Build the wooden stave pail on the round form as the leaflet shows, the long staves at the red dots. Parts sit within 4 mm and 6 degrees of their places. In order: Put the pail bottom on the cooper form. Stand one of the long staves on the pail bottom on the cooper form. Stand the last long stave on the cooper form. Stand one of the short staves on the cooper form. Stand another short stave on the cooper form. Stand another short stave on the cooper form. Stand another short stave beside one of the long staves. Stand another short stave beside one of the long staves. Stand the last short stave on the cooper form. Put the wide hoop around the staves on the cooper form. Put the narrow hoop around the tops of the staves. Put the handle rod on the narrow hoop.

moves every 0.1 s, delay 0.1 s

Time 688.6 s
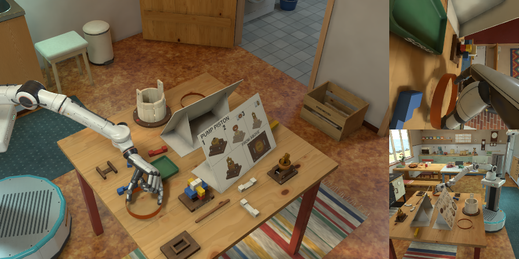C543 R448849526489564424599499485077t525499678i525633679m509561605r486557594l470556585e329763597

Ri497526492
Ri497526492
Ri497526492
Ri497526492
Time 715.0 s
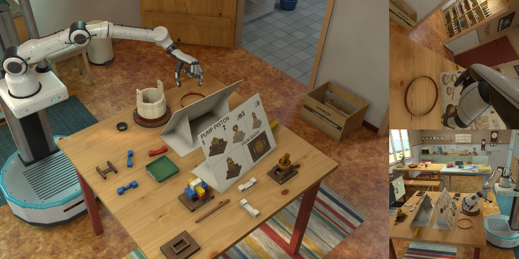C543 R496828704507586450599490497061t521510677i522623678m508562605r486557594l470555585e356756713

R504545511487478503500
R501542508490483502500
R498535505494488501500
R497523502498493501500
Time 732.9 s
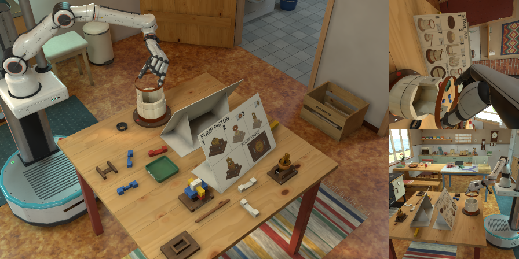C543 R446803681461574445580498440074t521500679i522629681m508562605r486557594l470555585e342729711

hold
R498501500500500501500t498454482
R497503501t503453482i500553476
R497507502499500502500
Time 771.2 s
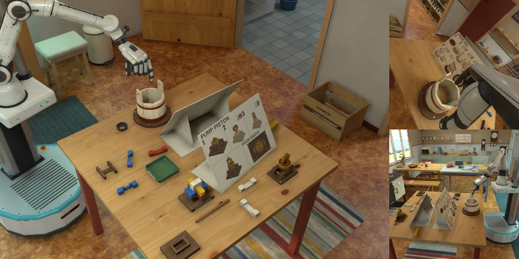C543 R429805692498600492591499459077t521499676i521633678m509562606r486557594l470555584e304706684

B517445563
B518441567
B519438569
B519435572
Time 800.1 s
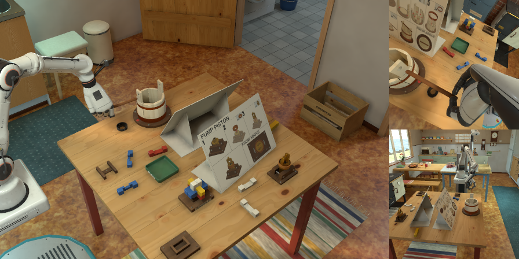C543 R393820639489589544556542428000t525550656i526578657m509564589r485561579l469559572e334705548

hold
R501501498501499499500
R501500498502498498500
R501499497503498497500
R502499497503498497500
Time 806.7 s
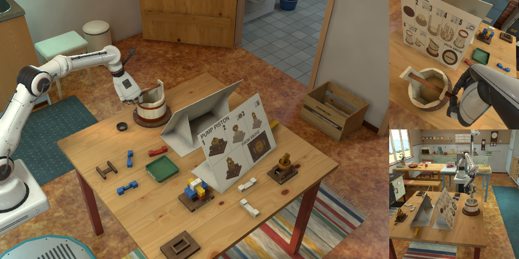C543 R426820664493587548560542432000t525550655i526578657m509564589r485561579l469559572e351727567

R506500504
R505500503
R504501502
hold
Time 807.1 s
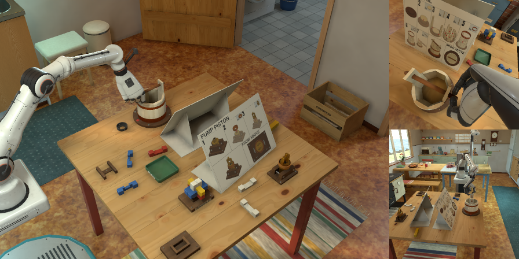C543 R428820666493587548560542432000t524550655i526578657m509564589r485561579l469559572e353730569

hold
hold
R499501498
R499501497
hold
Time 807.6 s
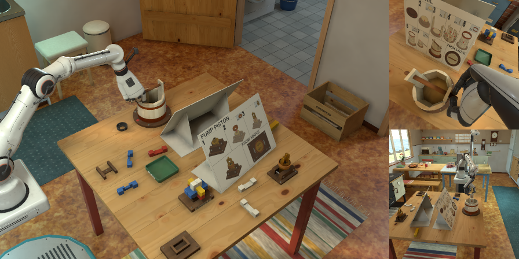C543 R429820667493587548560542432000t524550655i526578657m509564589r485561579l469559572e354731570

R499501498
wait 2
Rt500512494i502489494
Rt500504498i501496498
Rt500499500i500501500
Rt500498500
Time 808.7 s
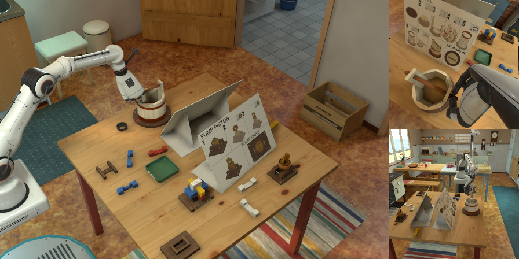C543 R428820667493587548560542432004t524547655i526580657m509564589r485561579l469559572e353730569

Rt500493500m500497511r500498505l501497507
Rt500499500m500498510r500497509l501499504
Rt500503500i500501500m500500508l501498507
Rr500501505l501499506
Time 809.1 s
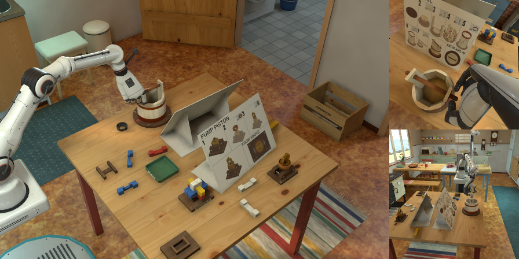C543 R428820667493587548560542432016t524539655i524592656m509561600r486559586l469557578e353730569

Rr500500503l501498504
Rm500500502r500500503l501500502
Rr500499502l501500501
R497500496
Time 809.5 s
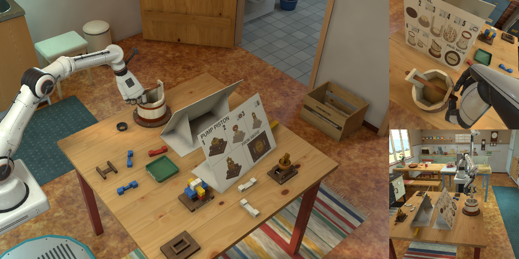C543 R428820667493587548560542432014t524542655i525592656m509562605r486558593l470555584e353730569

R494500494l500500501
R491495492
R490490490
R491487490
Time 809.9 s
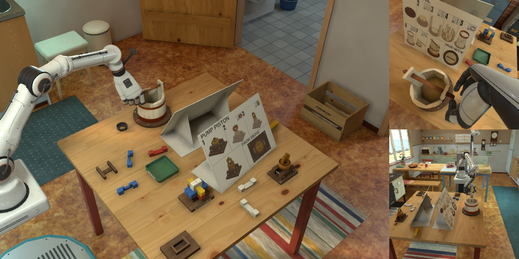C543 R426819664493587548560542432014t524542655i525592656m509562606r486558593l469555585e352727568

R492488492
R495493495
hold
hold
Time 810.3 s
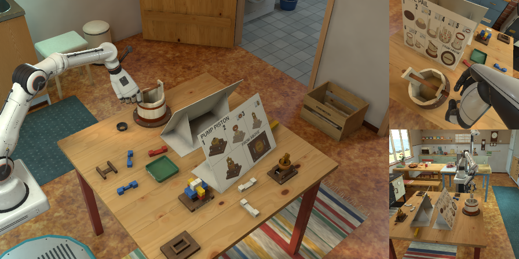C543 R423814662494587548560542432014t524542655i525592656m509562606r486558593l469555585e349723565

hold
R497495496
R493489493
R487481489
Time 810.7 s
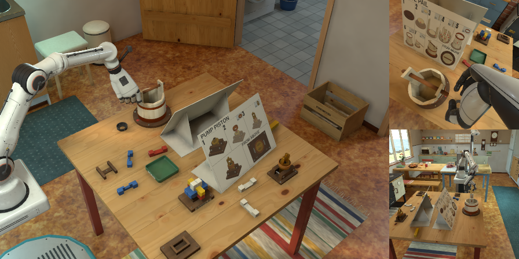C543 R422813662493587548560542432014t524542655i525592656m509562606r486558593l469555585e349722564

R482475486
R481471485
R481472485
R486480489
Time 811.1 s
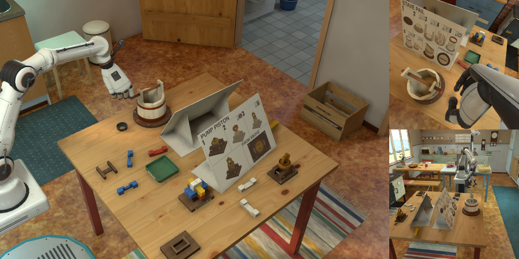C543 R414802656494587549560542432014t524542655i525592656m509562606r486558593l469555585e343714557

R491488492
R496495496
hold
hold
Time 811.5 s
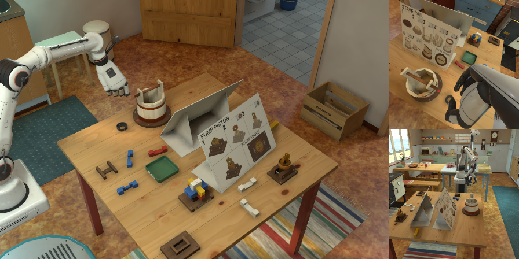C543 R411797654494587548560542432014t524542655i525592656m509562606r486558593l469555585e340710553

hold
hold
hold
hold
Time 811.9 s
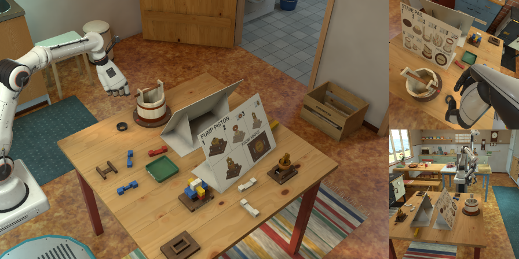C543 R411797654493587548560542432014t524542655i525592656m509562606r486558593l469555585e340710554

hold
hold
hold
hold
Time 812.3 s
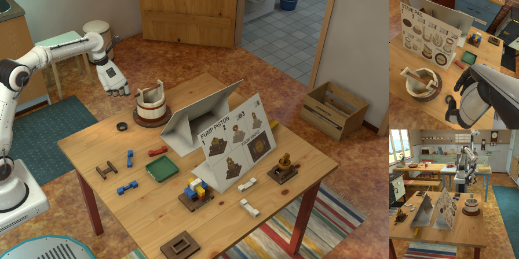C543 R411797654493587548560542432014t524542655i525592656m509562606r486558593l469555585e340710554

done
